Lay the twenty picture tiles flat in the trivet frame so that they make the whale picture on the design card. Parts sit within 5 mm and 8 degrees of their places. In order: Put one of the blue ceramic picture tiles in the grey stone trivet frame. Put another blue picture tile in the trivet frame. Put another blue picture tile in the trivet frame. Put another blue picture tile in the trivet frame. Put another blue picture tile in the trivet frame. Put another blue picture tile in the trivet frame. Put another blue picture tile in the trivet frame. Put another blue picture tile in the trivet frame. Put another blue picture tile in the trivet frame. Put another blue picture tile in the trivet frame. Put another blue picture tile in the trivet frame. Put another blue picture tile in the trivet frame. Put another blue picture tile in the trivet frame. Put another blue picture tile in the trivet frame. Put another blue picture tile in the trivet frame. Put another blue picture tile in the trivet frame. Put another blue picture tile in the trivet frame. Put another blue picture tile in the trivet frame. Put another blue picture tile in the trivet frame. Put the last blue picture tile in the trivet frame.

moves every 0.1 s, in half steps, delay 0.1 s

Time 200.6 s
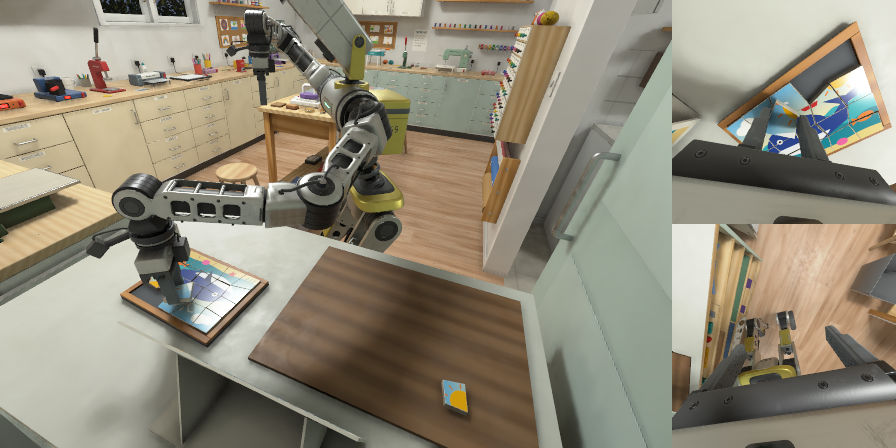C533 R439553518500600500477500597110e448511588 L421613357501600500483500599038e494564370

L435514518499572501500
L461510509499548501500
L480504506501524501500
L493502502501510501500
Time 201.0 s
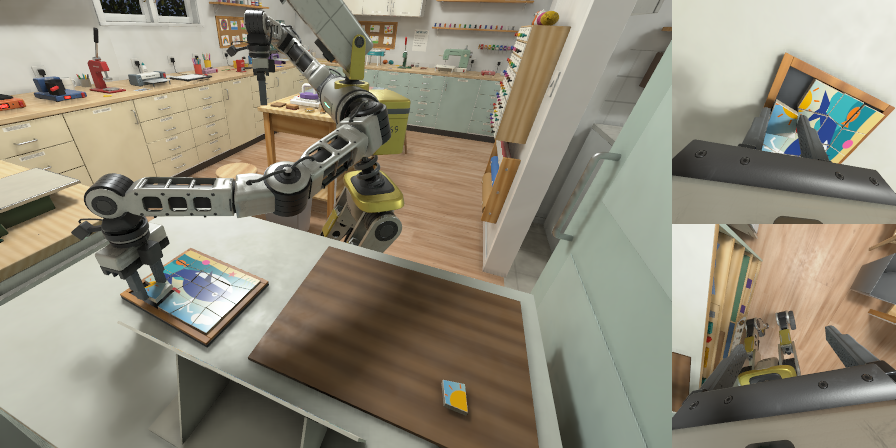C533 R439553518500600500477500597110e448511588 L408615360500600500530499595038e478563379

hold
hold
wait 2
L501502499501500499500
L501506499504500499500
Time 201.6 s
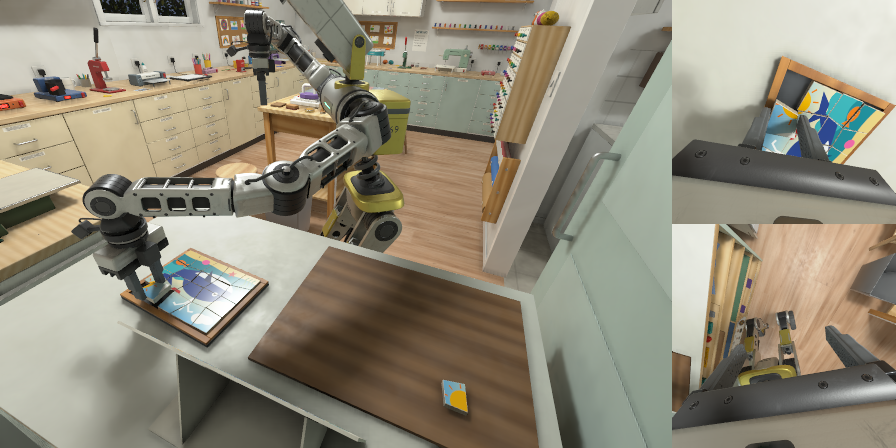C533 R439553518500600500477500597110e448511588 L408615360500600501531499595038e477563379

L500508500507500498500
L500508500
L500508500
L504506501
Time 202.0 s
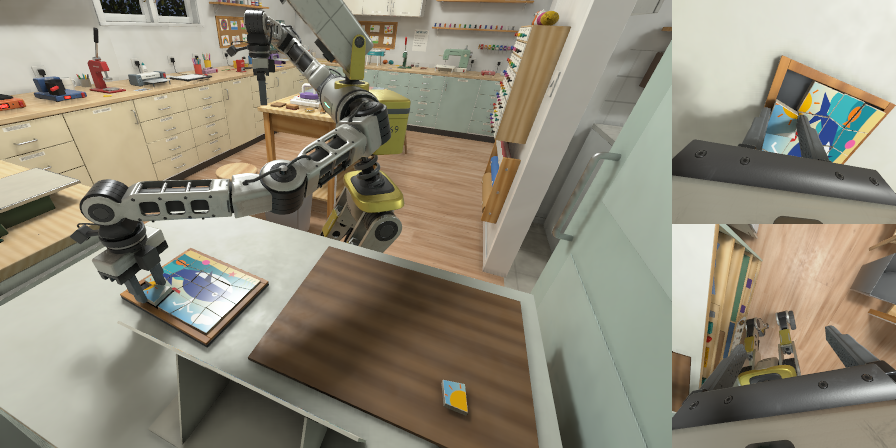C533 R439553518500600500477500597110e448511588 L408617360501600504531496595038e476563380

L504504501501498499500
L503504500508498497500
L500506500508500497500
L499506501
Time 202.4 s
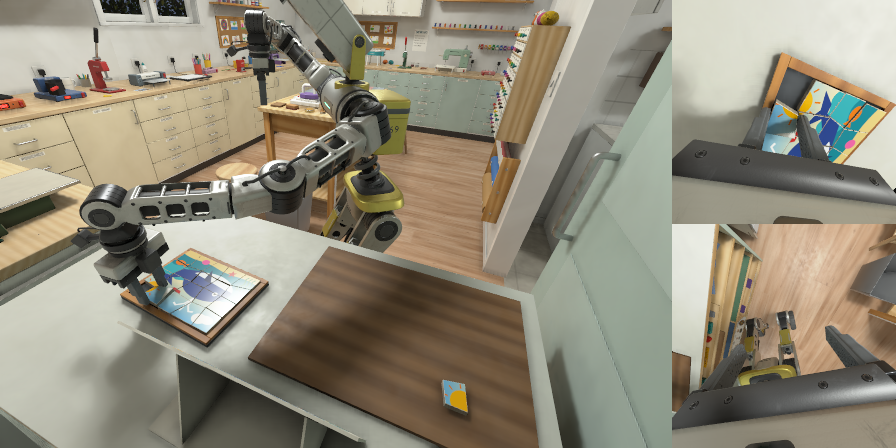C533 R439553518500600500477500597110e448511588 L409618360502600508530492595038e475563381

L500506500
hold
L500502500
hold
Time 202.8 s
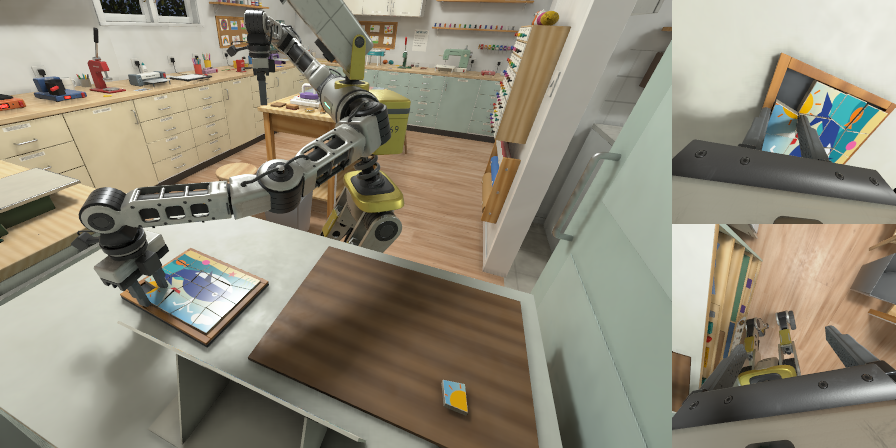C533 R439553518500600500477500597110e448511588 L409619360503600508531491595038e474564382

hold
L500500500501500499510
L500500500501500499503
hold
hold
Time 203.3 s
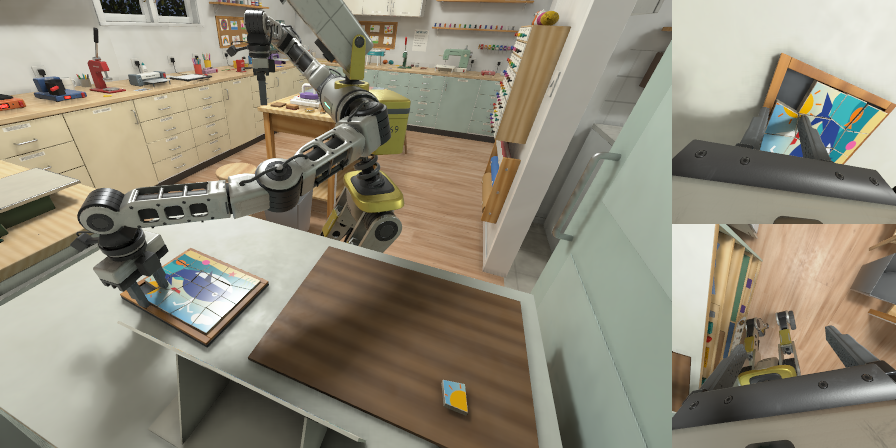C533 R439553518500600500477500597110e448511588 L409619360503600509531490595041e474563382

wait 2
L500492500
L501482501
L504472499
L513470496
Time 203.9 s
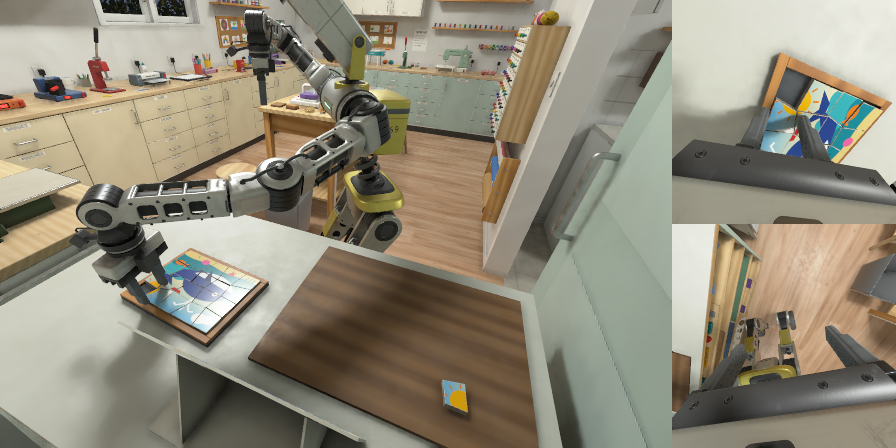C533 R439553518500600500477500597110e448511588 L409617361503600509531491595041e474563382

L534472488499500501500
L555480481497500503500
L581488470494500503500
L600496466490500502500
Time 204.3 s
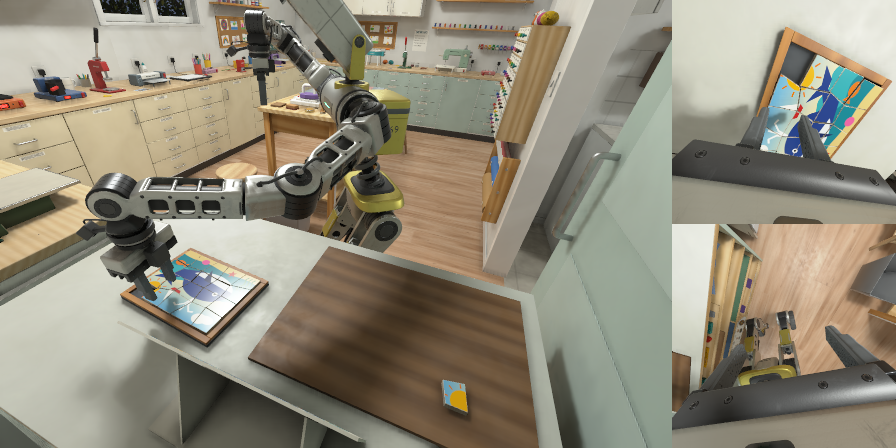C533 R439553518500600500477500597110e448511588 L421611356501600506531494595041e489563372

L611498463490500502500
L615500461493500502500
L617500462
L617500462500498500500
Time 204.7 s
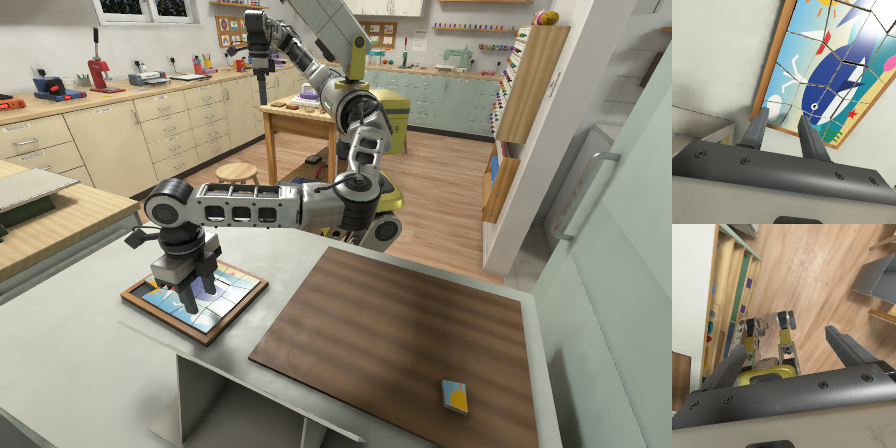C533 R439553518500600500477500597110e448511588 L442611349500600500531500595041e509561365

L617500462
L617500462
L617500462
L617500462
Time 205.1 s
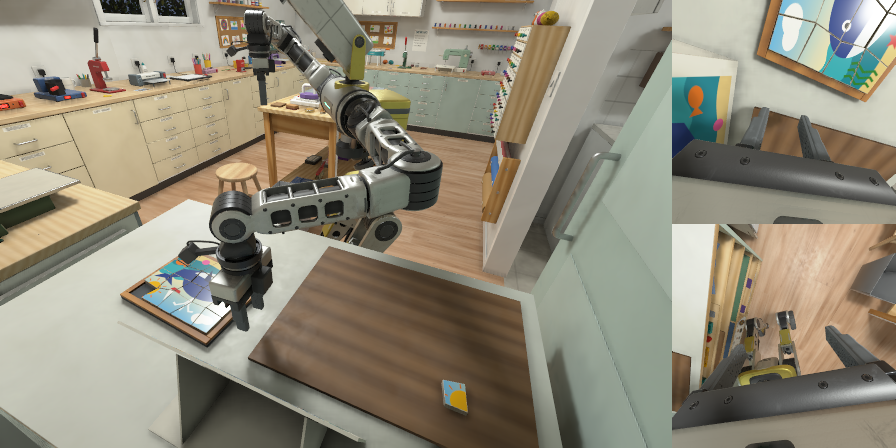C533 R439553518500600500477500597110e448511588 L468611341500600500530500595041e533549363

L617500462500498500500
L617498462e563446530
L617498462
L617500462
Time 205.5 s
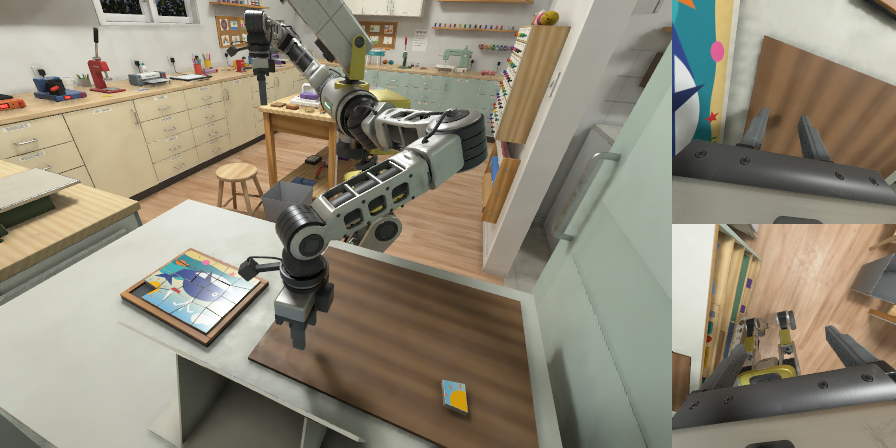C533 R439553518500600500477500597110e448511588 L494611332500600500529500596041e549534369

L617500462
L617500462500498500500
L617502462
L615504461e529500519
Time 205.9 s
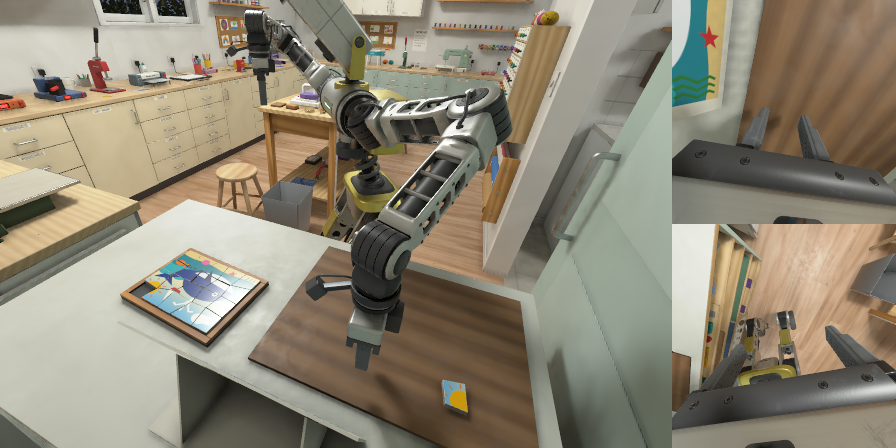C533 R439553518500600500477500597110e448511588 L520611324499600500528500596041e559527376

L612506464e523510511
L607508467e520516508
L589508471
L565508479
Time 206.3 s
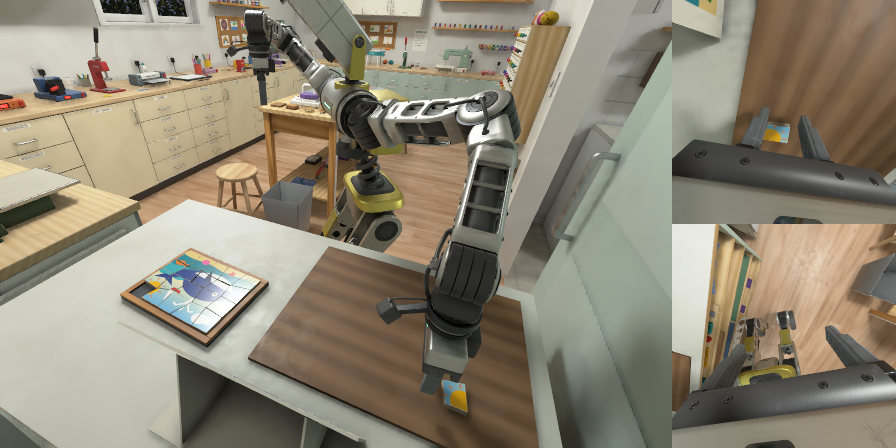C533 R439553518500600500477500597110e448511588 L544613316499600500528500596041e564529379

L539506488
L520502494
hold
hold
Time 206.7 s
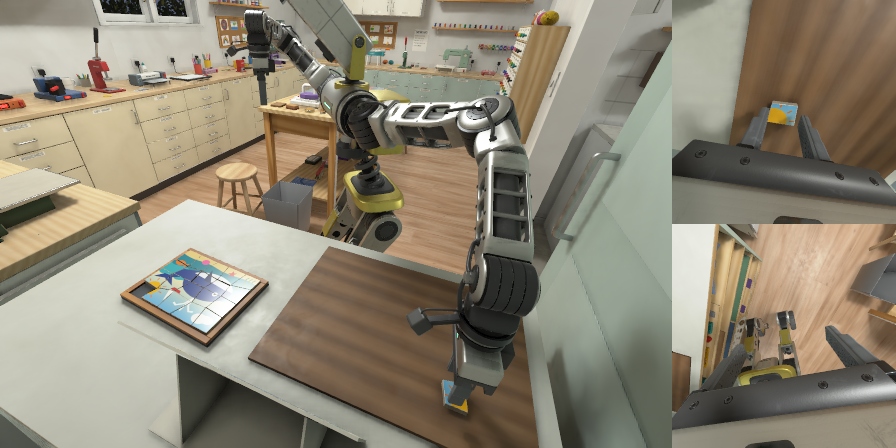C533 R439553518500600500477500597110e448511588 L551613314500600500528500596041e565531379

hold
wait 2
L500510500500500500509
L499520499
L497524500
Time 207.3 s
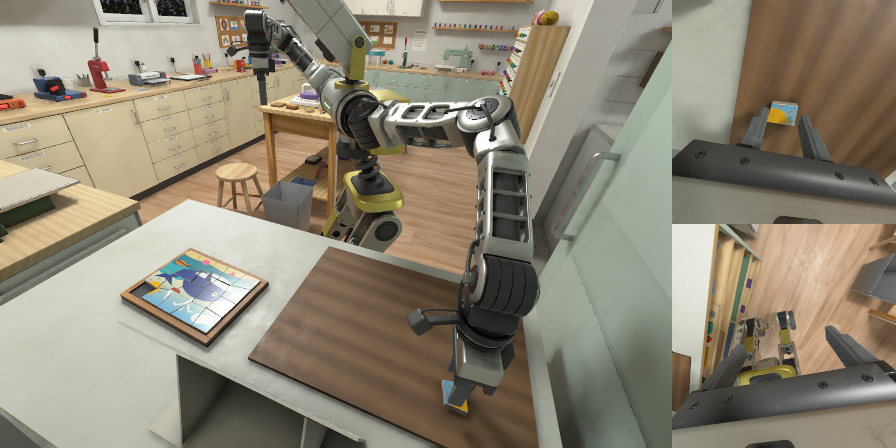C533 R439553518500600500477500597110e448511588 L551614314500600500528500596050e565531379

L499524501
L500518500
L500512500
hold
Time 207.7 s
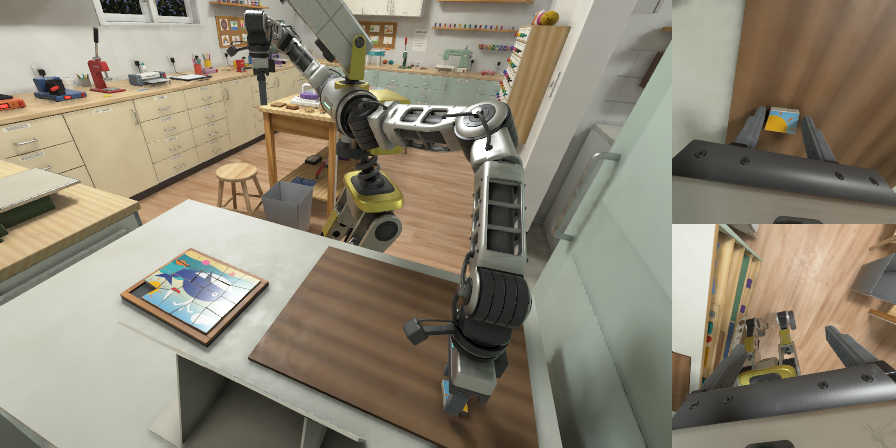C533 R439553518500600500477500597110e448511588 L551619314500600500528500596050e564533377

hold
hold
L501500499500498500485
hold
hold
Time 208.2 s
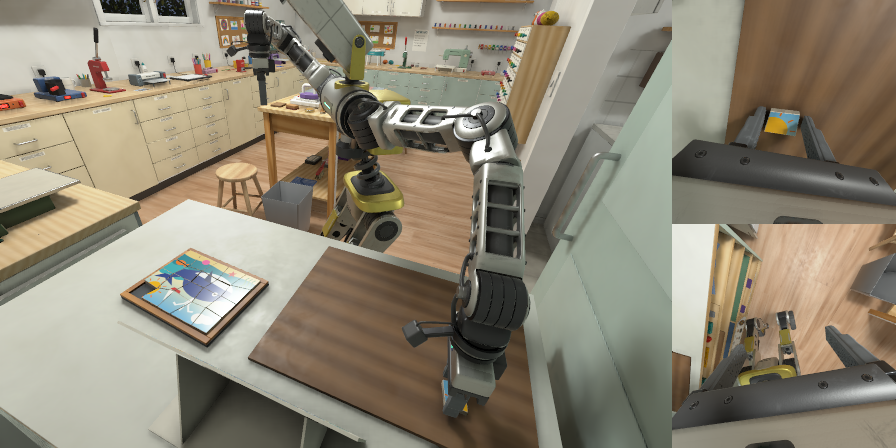C533 R439553518500600500477500597110e448511588 L551620314500600500528500596045e564533377

hold
hold
L500500500500500500494
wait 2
L500490500
L499480501
L494472503
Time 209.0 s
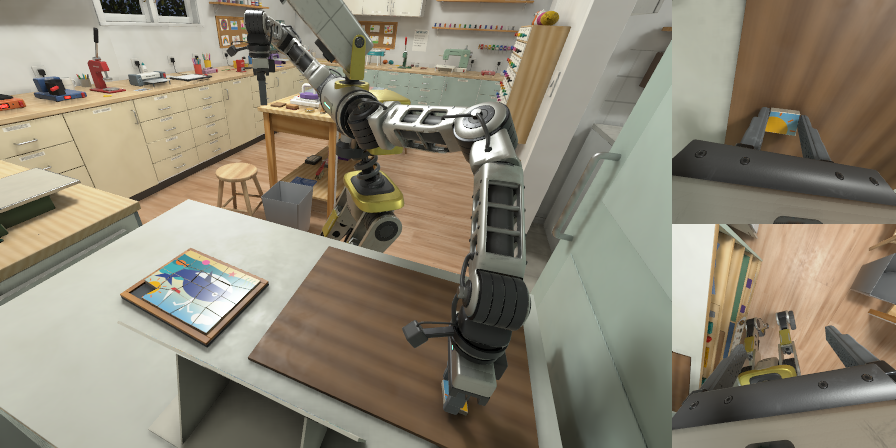C533 R439553518500600500477500597110e448511588 L551618314500600500528500596041e564532378

L486470506
L463472512500498500500
L437478520500494500500
L410488527501488499500e487486496
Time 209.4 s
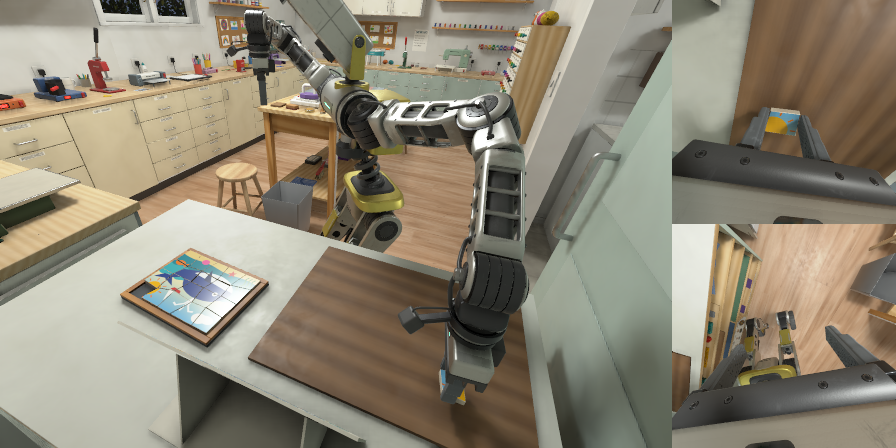C533 R439553518500600500477500597110e448511588 L545612316500600500526500596041e564528379

L390496533500484500500
L379500539500478500500
L378500541500474500500
L376500539500468500500
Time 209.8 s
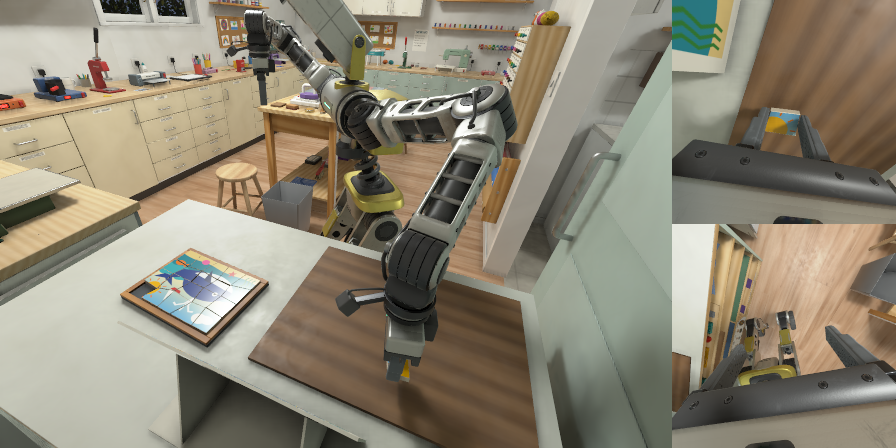C533 R439553518500600500477500597110e448511588 L524611322501600500515500599041e560526377

L376500539501464501500
L376500539501462501500e456536468
L378500538499460501500e456550468
L378500538499460501500
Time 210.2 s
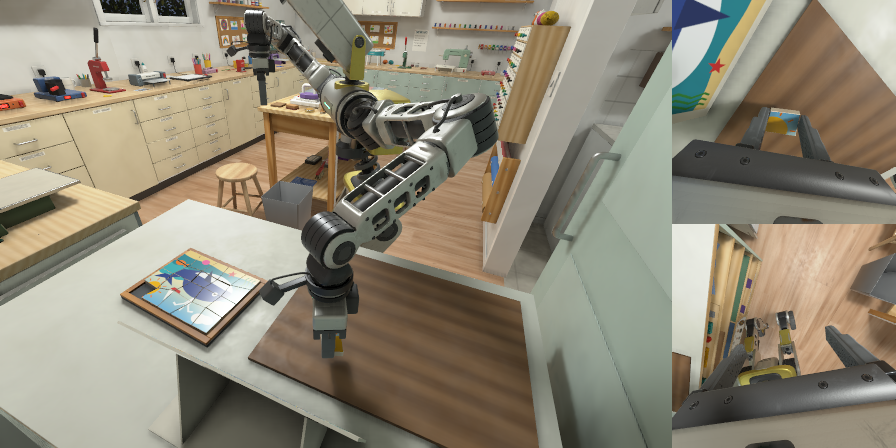C533 R439553518500600500477500597110e448511588 L497611331501600500490500599041e551530371

L376500539500460500500
L378502541500460500500
L378502538500458500500
L378500538500458500500
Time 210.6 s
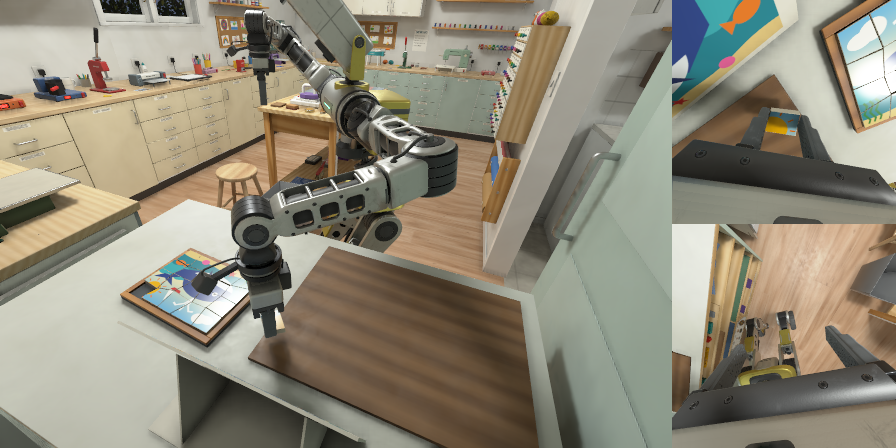C533 R439553518500600500477500597110e448511588 L470611340500600500461500592041e537546364

L376500539500460500500
L375500541499462501500
L375500541499464501500
L378504541499468501500
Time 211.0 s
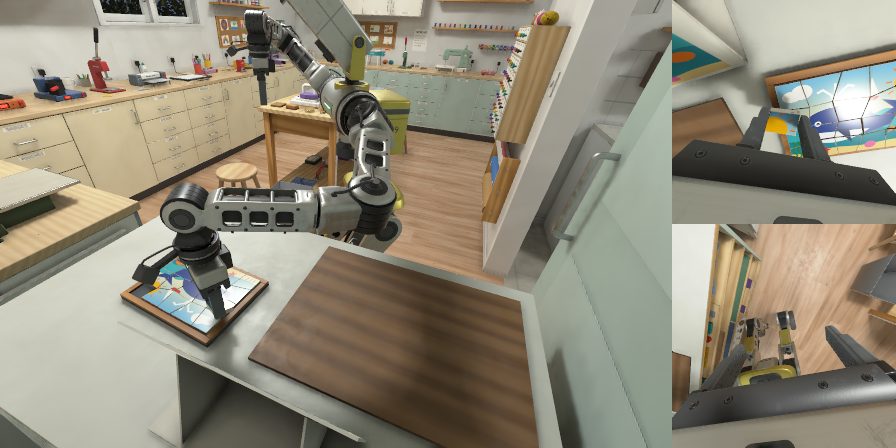C533 R439553518500600500477500597110e448511588 L439611349500600500432500574041e506565366

L378508541499472501500
L378512541500478500500
L382514536499482501500
L400516532499488501500
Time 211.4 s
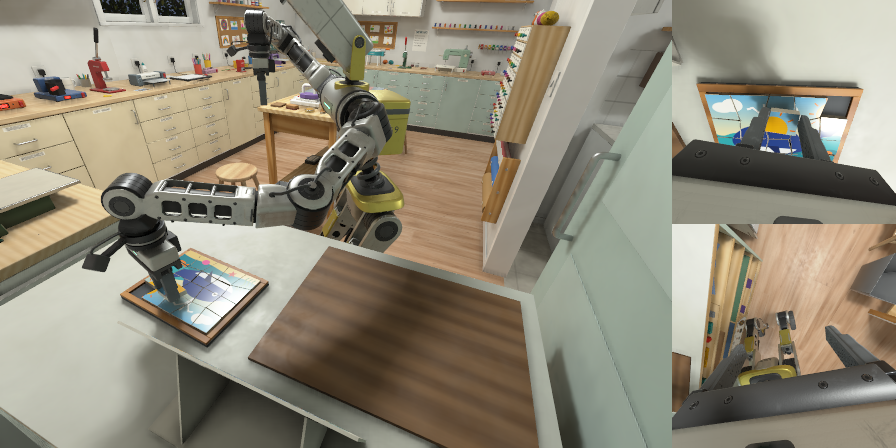C533 R439553518500600500477500597110e448511588 L416613357501600501420500560041e485567375

L423514523499492501500
L454510514
L479506505
hold
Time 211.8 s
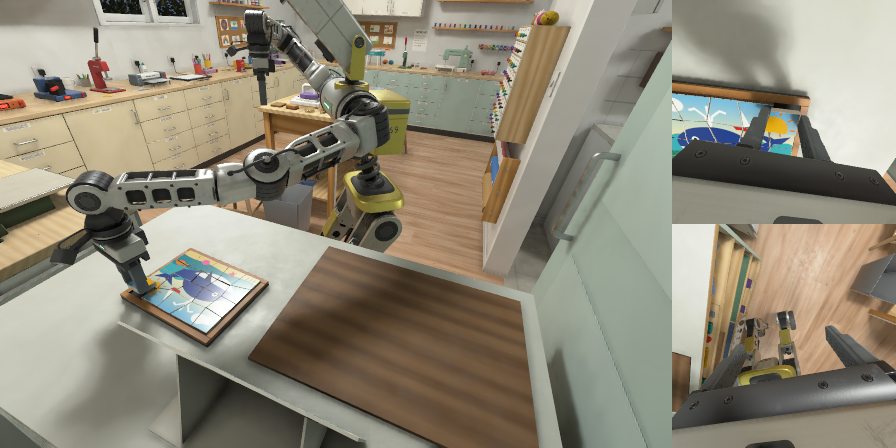C533 R439553518500600500477500597110e448511588 L399615363501600500416501554041e466561390

L499500499
hold
L500500500
hold
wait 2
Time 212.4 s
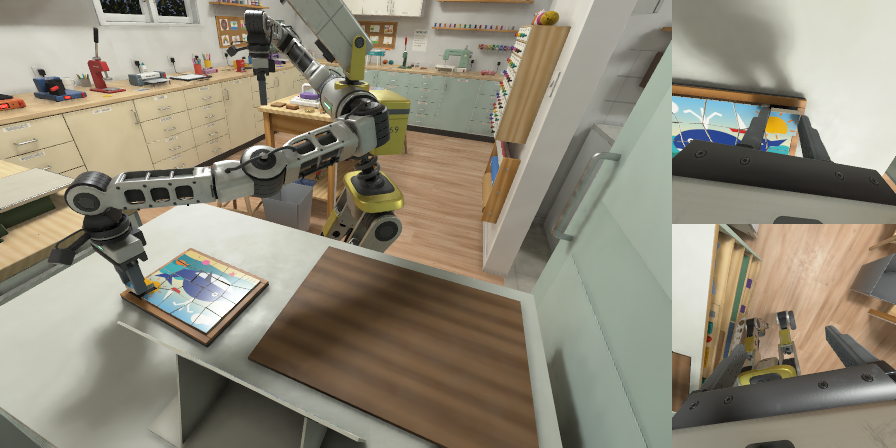C533 R439553518500600500477500597110e448511588 L398616363500600500416500554041e465560391

L499502499499500499500
L497504500496500496500
L499506501497500494500
L500508500
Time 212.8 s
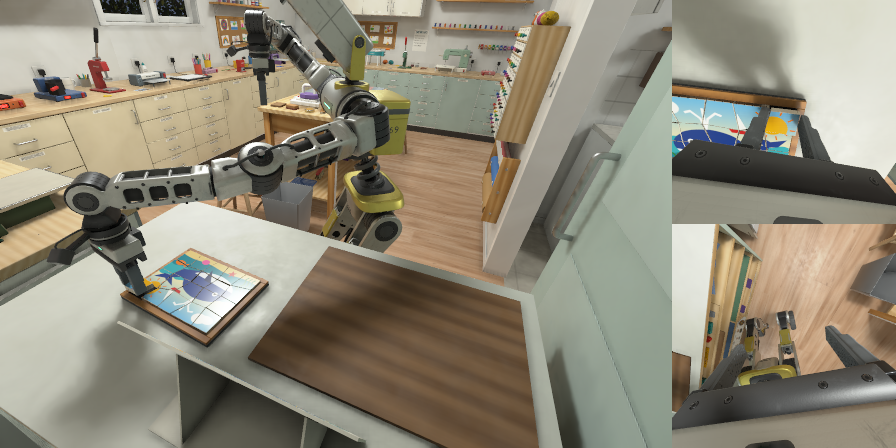C533 R439553518500600500477500597110e448511588 L398616363502600498416503554041e463559393

L503508500499500499500
L506506500
L506506500499500499500
L504506501496500493500
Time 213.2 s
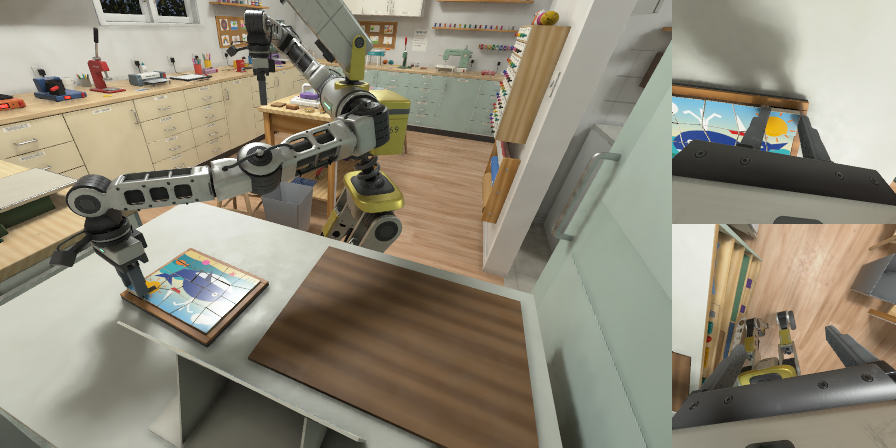C533 R439553518500600500477500597110e448511588 L399618363503600497416504554041e463560394

L501506501494500492500
L499506501
L500504500
L500504500
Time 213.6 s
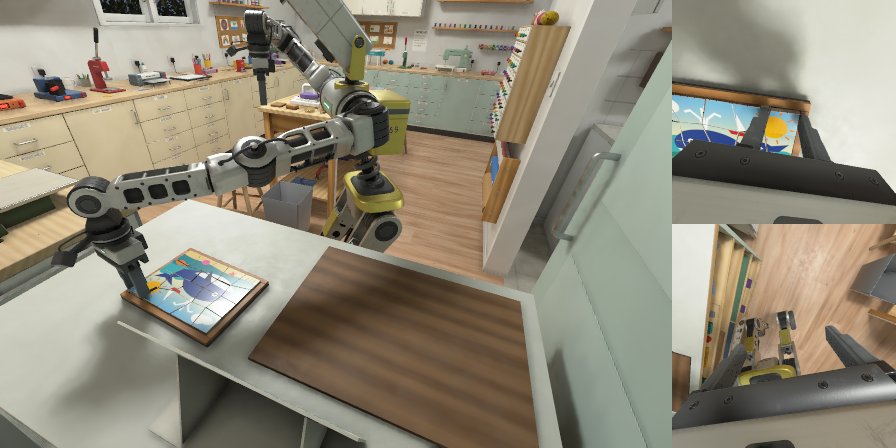C533 R439553518500600500477500597110e448511588 L399619363507600495416509554041e459558398

hold
hold
hold
hold
L500502500500500500510
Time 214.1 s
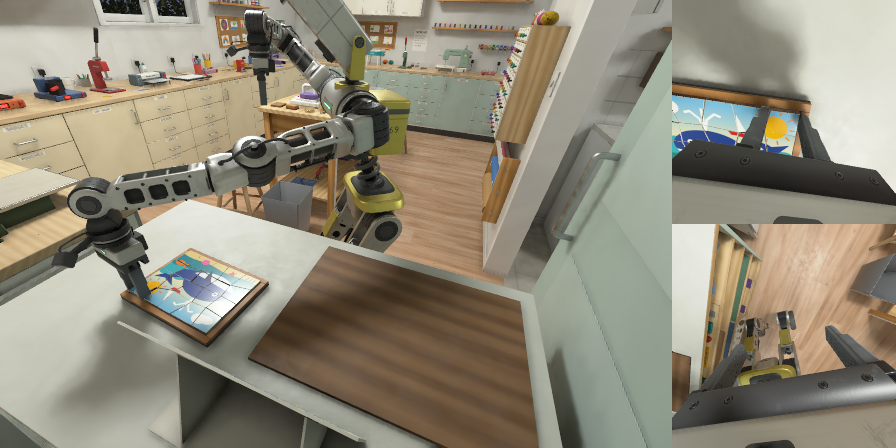C533 R439553518500600500477500597110e448511588 L399619363507600495416509554041e459558398

L500502500500500500503
hold
hold
hold
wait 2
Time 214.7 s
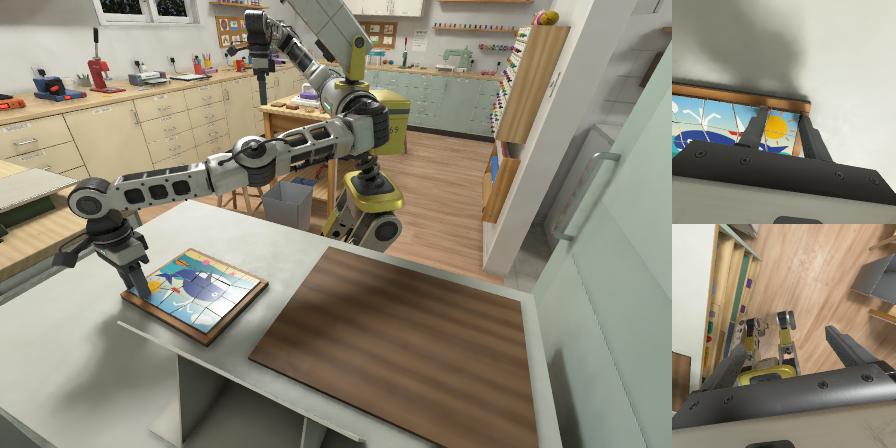C533 R439553518500600500477500597110e448511588 L399619363507600495416509554044e459558398

hold
hold
Le489490512
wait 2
L501502499
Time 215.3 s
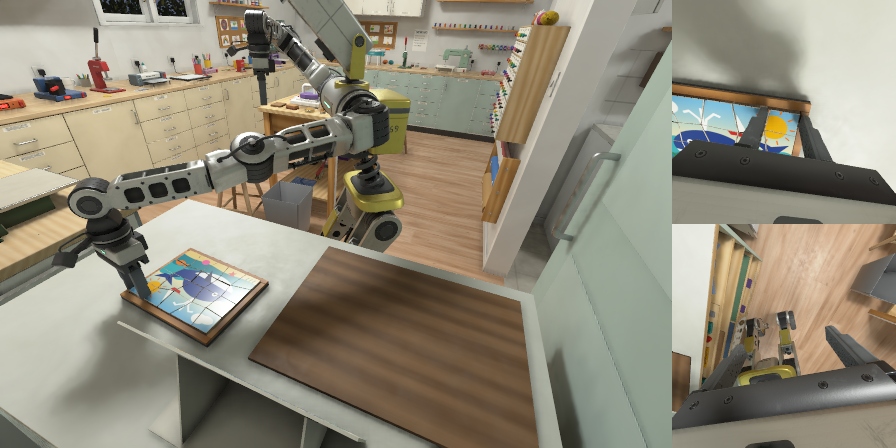C533 R439553518500600500477500597110e448510588 L399619363507600495416509554044e458557400

hold
L500496497
L499468499e512498479
L500432500
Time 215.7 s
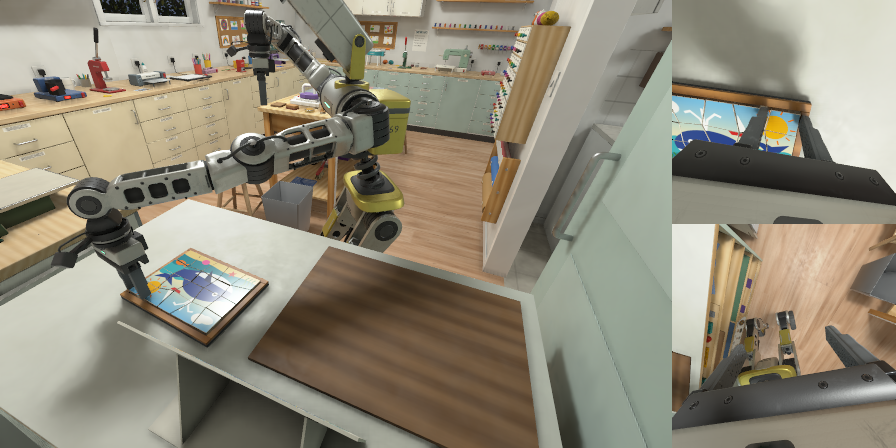C533 R439553518500600500477500597110e448511588 L399617363507600495416509554044e459557398

L504404507
L509394517
L518412531503500503500
L525436543506500506500
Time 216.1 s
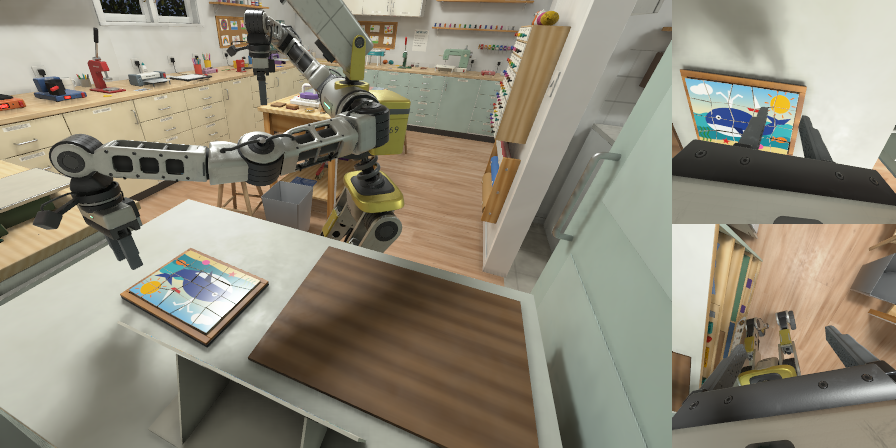C533 R439553518500600500477500597110e448511588 L400598365506600495416508554044e464554391

L532454550506500506500
L535470562506500506500e547512459
L535490564507500507500e550506459
L528502546e535502472
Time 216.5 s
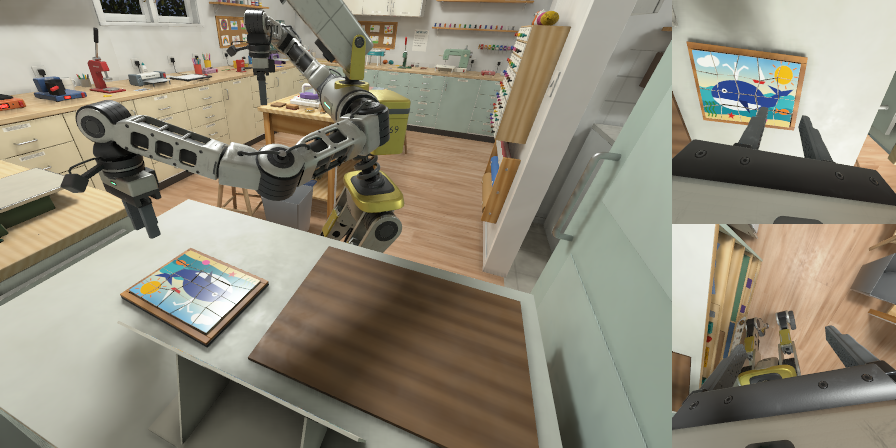C533 R439553518500600500477500597110e448511588 L407589377501600498416502554044e474556381

L515504525e517500488
L504502513
hold
hold
